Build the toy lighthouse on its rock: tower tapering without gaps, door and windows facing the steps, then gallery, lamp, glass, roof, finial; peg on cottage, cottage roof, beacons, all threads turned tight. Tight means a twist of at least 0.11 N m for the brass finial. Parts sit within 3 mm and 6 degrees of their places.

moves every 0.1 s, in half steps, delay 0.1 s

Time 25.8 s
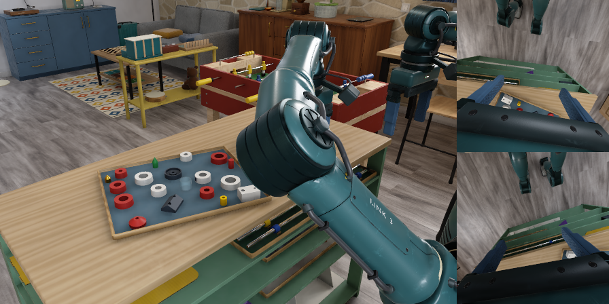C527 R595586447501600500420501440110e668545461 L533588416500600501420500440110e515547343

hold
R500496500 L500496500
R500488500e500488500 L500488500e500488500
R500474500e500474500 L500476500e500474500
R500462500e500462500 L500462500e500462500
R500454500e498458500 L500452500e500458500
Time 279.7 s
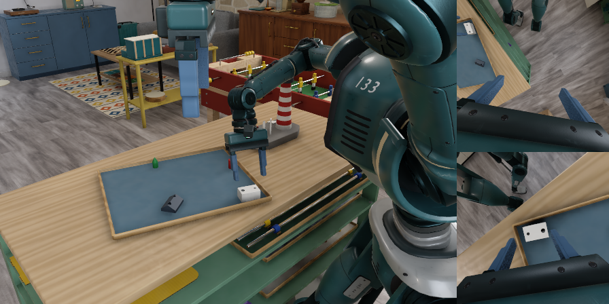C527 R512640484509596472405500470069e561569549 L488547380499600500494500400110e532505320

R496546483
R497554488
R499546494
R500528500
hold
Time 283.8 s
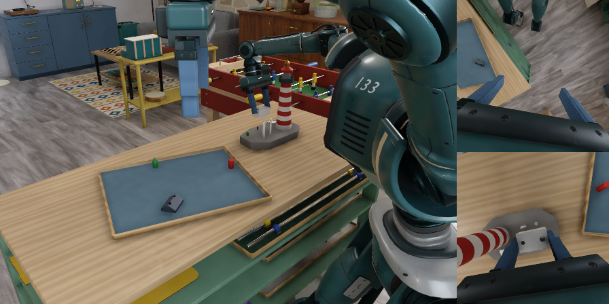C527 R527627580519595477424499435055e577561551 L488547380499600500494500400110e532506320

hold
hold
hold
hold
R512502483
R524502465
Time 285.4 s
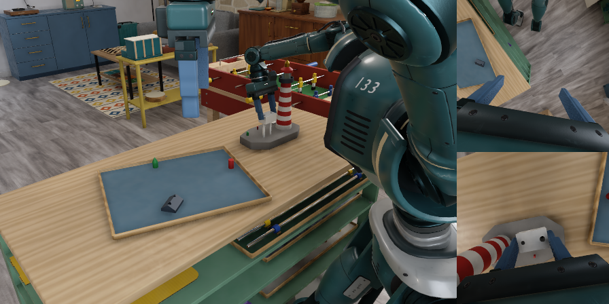C527 R532631575520596478425500434055e584558550 L488547380499600500494500400110e532506320

hold
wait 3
R500516500
R500530500
R500538500
R500538502
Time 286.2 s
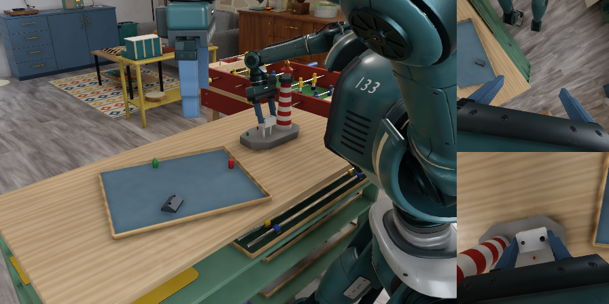C527 R532635575520595478425500434055e583558551 L488547380499600500494500400110e532506320

R498536502
R498536502
R498534502
R500530502
R500518502
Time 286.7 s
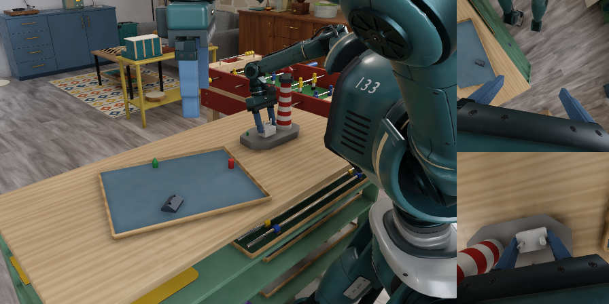C527 R532645575520595478425500434055e579560551 L488547380499600500494500400110e532506320

hold
hold
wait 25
R500506500500498500514
hold
hold
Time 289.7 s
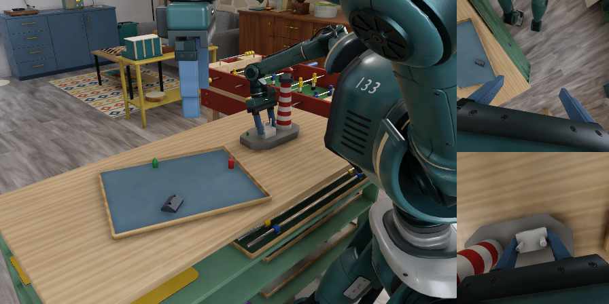C527 R532645575519596478425500434057e579561551 L488547380499600500494500400110e532506320

R500500500
R498486504
R491460509
R481436510500498500500
R472422499500490500500
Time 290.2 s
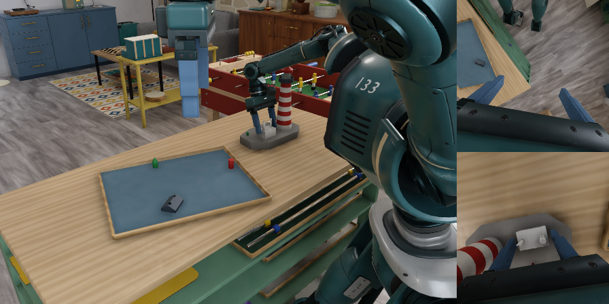C527 R531643576520596478425500434069e579561551 L488547380499600500494500400110e532506320

R461432475500476500486
R450464444500462500500
R443494421500454500500
R442506412500452500500
R444506411500452500500
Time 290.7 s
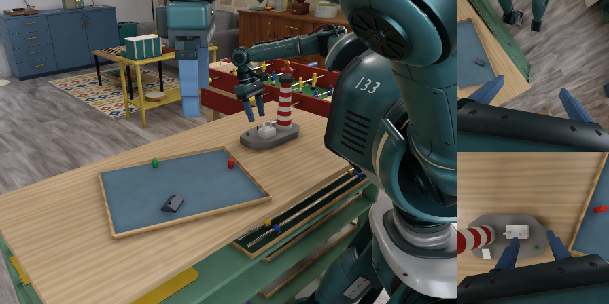C527 R520630566524596484443500418055e577561551 L488547380499600500494500400110e532506320

R444504411498450500500
R442504412498450500500e446516496
R442506412500452500500e438512493
R442506412500452500500e435514488
R442506414500452500500e431520484
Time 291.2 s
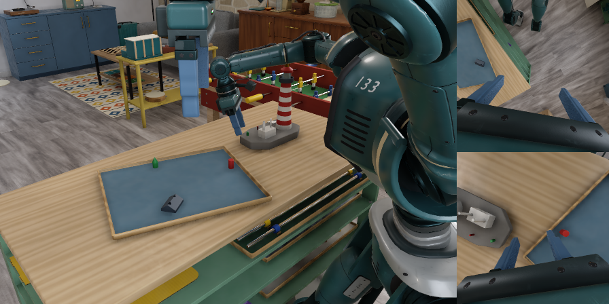C527 R505631543529596496485500401055e564565550 L488547380499600500494500400110e532505320

R442506414498452500500
R440504414498450500500
R440504412498450500500
R440506412500452500500
R440506412500452500500
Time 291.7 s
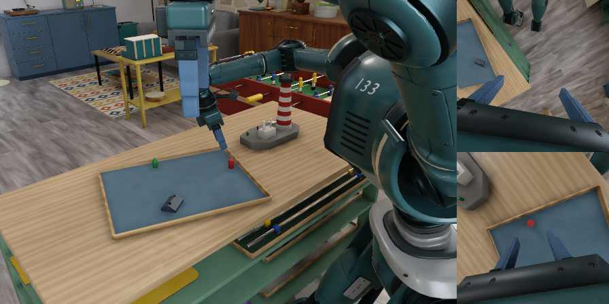C527 R490632520528596508529500404055e545570543 L488547380499600500494500400110e532506320

R440506412500452500500
R440506412500452500500
R440506412498452500500
R438506412498450500500
R438508412500450502500
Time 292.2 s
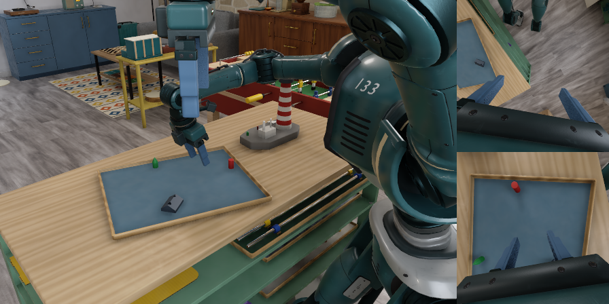C527 R475634497522595520567500426055e524574529 L488547380499600500494500400110e532506320

R440514414500450502500e441502424
R442526416500450500500e447504421
R449534425498456500500e457508426
R461536441498464500500
R474526465500476502500
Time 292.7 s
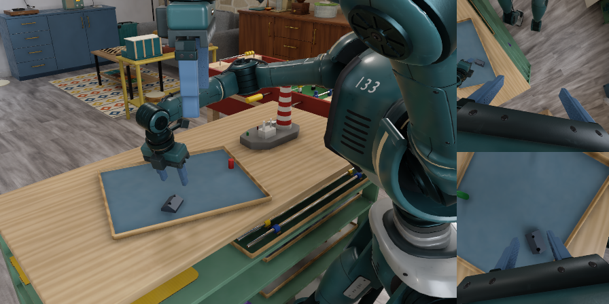C527 R460639475512595527592499462055e510576509 L488547380499600500494500400110e532506320

R488514484
hold
hold
R509524507498498500500
R516548514
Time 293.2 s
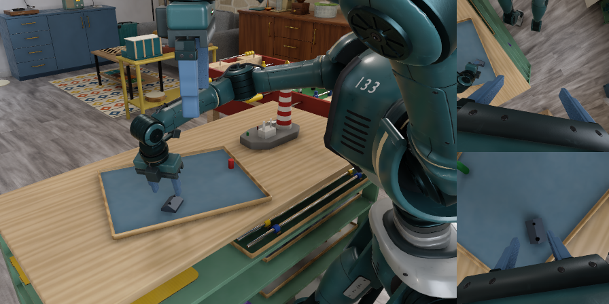C527 R456642470508596528596500472055e507577504 L488547380499600500494500400110e532506320

R514558514500498500500
R505548505
R502530500
hold
hold
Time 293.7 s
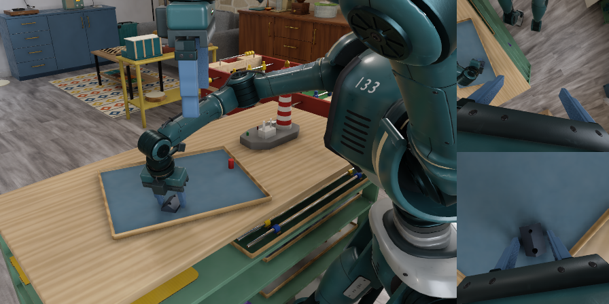C527 R459654472508596528596500473055e510583505 L488547380499600500494500400110e532506320

R500498500500500500460
R500498500500500500460
R500500500500500500460
R500500500500500500460
R500500500500500500490
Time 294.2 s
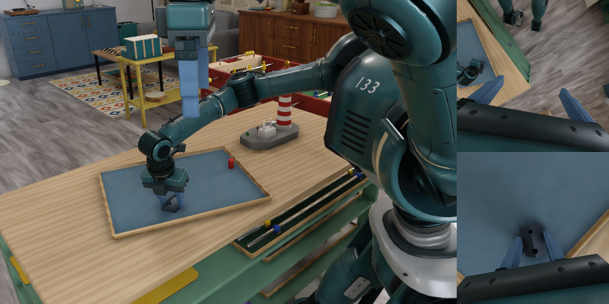C527 R459654472508596528596500473041e510583505 L488547380499600500494500400110e532506320

R500500500500500500490
R500500500500500500490
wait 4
R498470500
R498438500
R500410500
R505402507e499452522
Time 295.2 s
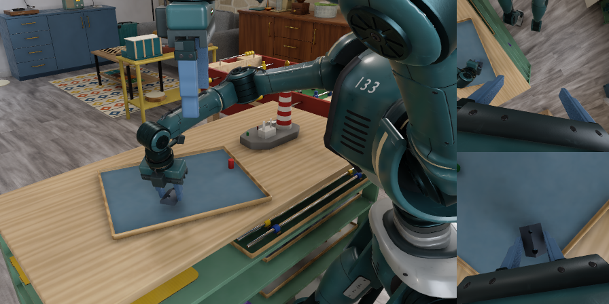C527 R459645472508596528596500473041e509580506 L488547380499600500494500400110e532506320

R519408528500506500500e511454540
R536428553500510498500e527464558
R549460574500512498500
R558484586500514498500
R563500592500516500500
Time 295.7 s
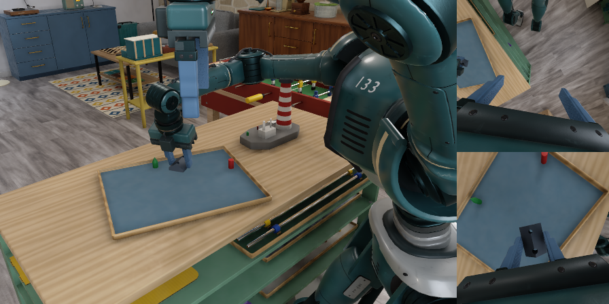C527 R467627484509596527594500467041e515571519 L488547380499600500494500400110e532505320

R563502592500516500500
R562500590500516498500
R562498588500516498500
R562500590500516498500
R564500590500516500500
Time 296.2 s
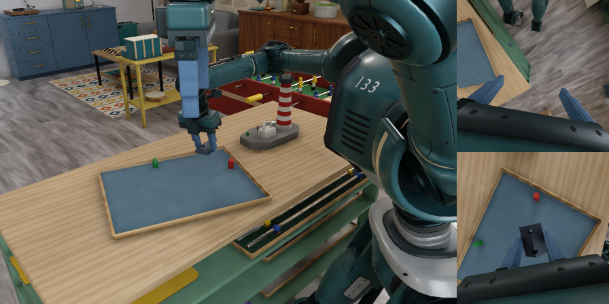C527 R483627508513596526589500454041e534570537 L488547380499600500494500400110e532505320

R562500590500516500500
R562500590502516500500
R562500590502516498500
R562500590500514498500
R562500590500514500500
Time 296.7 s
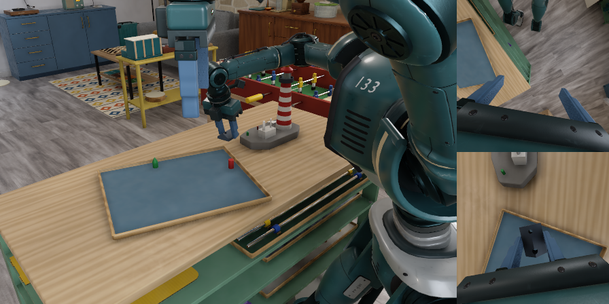C527 R499627531517596524581500441041e556566548 L488547380499600500494500400110e532505320

R562500590500516500500
R562500590500516500500
R562502588500516500500
R560506588500516500500
R558510584500514500500
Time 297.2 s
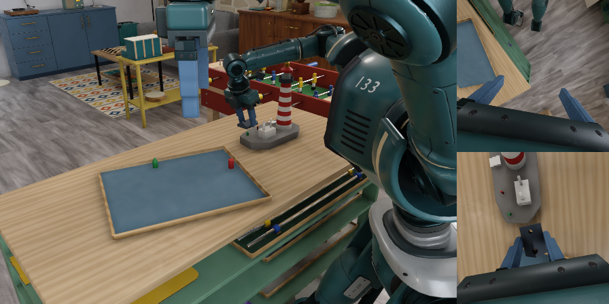C527 R515628555520596521572500431041e576561551 L488547380499600500494500400110e532505320

R550512570500512498500
R536512551502510498500e526498499
R519508526
R507502511
R500498502
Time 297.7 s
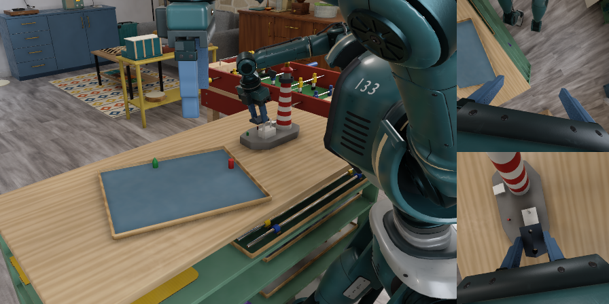C527 R524631569522596520566500425041e585559550 L488547380499600500494500400110e532506320

hold
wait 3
R498500498
hold
hold
hold
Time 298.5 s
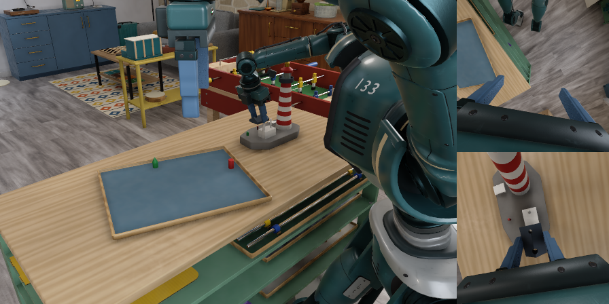C527 R524630569522595520566500425041e585559550 L488547380499600500494500400110e532506320

R522502517
R540502533
R544500536
R533500524
R517504512
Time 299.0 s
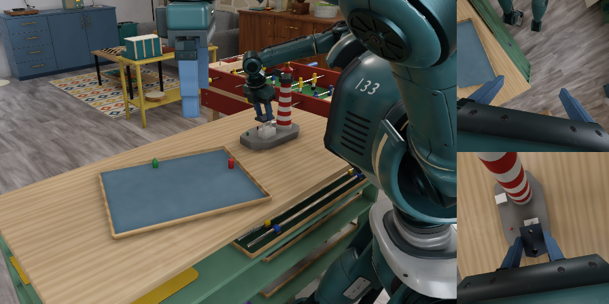C527 R530631574522595520566500425041e589557550 L488547380499600500494500400110e532506320

R505508505
R498510500
R498512500
R498512500
R500510500
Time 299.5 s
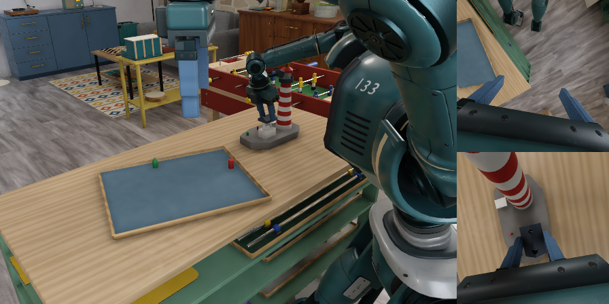C527 R532633575522595520566500425041e590556550 L488547380499600500494500400110e532506320

R500506500
hold
R500500500498500502500
hold
hold
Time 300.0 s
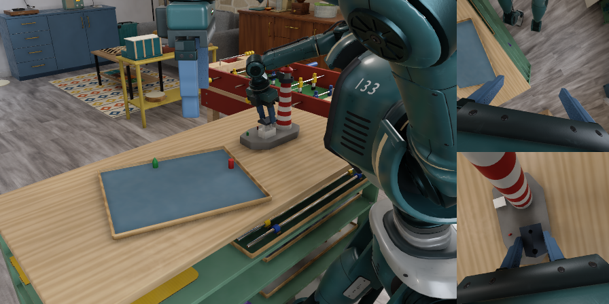C527 R532634576522596519566500425041e590557550 L488547380499600500494500400110e532506320

hold
R500514500
R500530500
R500538500
R500534500
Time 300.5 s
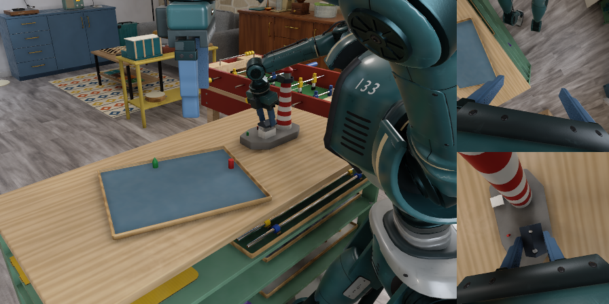C527 R532638576522596519566500425041e589557550 L488547380499600500494500400110e532506320

R500520500
hold
hold
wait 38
R500506500500500500514
hold
